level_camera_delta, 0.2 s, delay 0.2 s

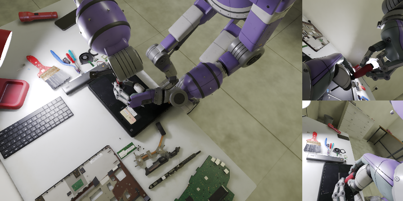R -62 627 412, -1 100 -3, -16 3 99, 13, tips 15 34 123, 23 62 125, 6 63 125, -10 38 59. L -67 681 412, -80 2 60, 60 5 80, 10, tips 16 -30 125, 21 -54 125, 4 -55 125, -10 -35 99. Base. Camera 788, 7 89 45, 100 -8 0

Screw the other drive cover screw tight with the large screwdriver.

R500506500500500500487t503525490i498488496m499486494r500500500 L500500500500500500501t500500500i500500500m500500500r500500499 B500500500
